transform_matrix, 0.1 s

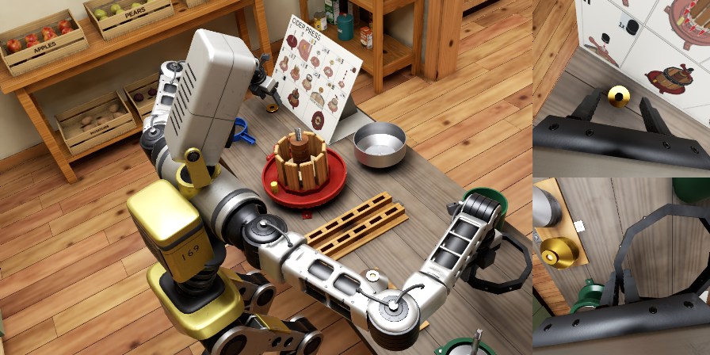R 390 -480 131, 0 0 -100, 99 -15 0, 10. L 573 484 51, 33 6 -94, 18 -98 0, 68. Base. Camera -253 -817 1139, 36 63 -69, 78 -61 -16
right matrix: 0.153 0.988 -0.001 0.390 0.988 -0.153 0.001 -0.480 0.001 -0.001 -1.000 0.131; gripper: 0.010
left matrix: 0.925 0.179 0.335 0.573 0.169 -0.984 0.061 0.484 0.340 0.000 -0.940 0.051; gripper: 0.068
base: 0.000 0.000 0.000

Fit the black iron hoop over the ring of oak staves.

right matrix: 0.153 0.988 0.003 0.373 0.988 -0.153 0.009 -0.432 0.009 0.002 -1.000 0.154; gripper: 0.000
left matrix: 0.925 0.179 0.335 0.573 0.169 -0.984 0.061 0.484 0.341 0.000 -0.940 0.051
